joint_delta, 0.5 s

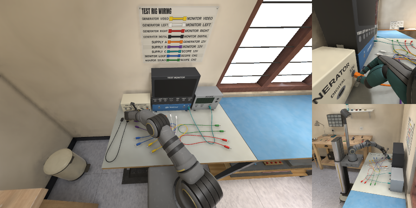R joints -29 69 13 60 103 -72 4, 618 200 49, 73 -3 -68, -4 -100 0, 0, tips 14 31 103, 13 48 106, 6 37 56. Torso joints 563. Base. Head -3 45. Camera 21 154 718, 71 -4 -71, -5 -100 0

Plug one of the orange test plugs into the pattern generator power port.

R500526501450500500474500t504532482i509463475m500500498 E499500
